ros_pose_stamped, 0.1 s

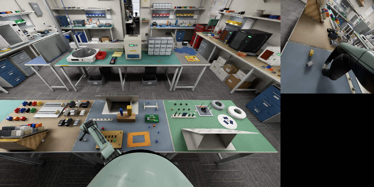R 483 498 32, 0 0 -100, 49 87 0, 8, tips 19 35 148, 21 72 150, 8 52 81, -14 49 72. Base. Head 0 45. Camera 112 1 933, 71 0 -71, 0 -100 0
pose: {position: {x: 0.4829, y: 0.4978, z: 0.0323}, orientation: {x: -0.256, y: -0.967, z: 0.002, w: 0.000}}
gripper: {position: 0.0076}
thumb: {thumb_x: 0.0192, thumb_y: 0.0354, thumb_z: 0.1480}
index: {index_x: 0.0212, index_y: 0.0718, index_z: 0.1496}
middle: {middle_x: 0.0084, middle_y: 0.0523, middle_z: 0.0806}
ring: {ring_x: -0.0138, ring_y: 0.0488, ring_z: 0.0724}
base: {forward: 0.0000, left: 0.0000, turn_left: 0.000}
head: {pan: 0.001, tilt: 0.785}

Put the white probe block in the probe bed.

pose: {position: {x: 0.4801, y: 0.4917, z: 0.0531}, orientation: {x: -0.290, y: -0.957, z: 0.002, w: 0.000}}
gripper: {position: 0.0000}
thumb: {thumb_x: 0.0203, thumb_y: 0.0437, thumb_z: 0.1462}
index: {index_x: 0.0222, index_y: 0.0632, index_z: 0.1470}
middle: {middle_x: 0.0084, middle_y: 0.0523, middle_z: 0.0777}
ring: {ring_x: -0.0137, ring_y: 0.0494, ring_z: 0.0703}
head: {pan: 0.001, tilt: 0.787}
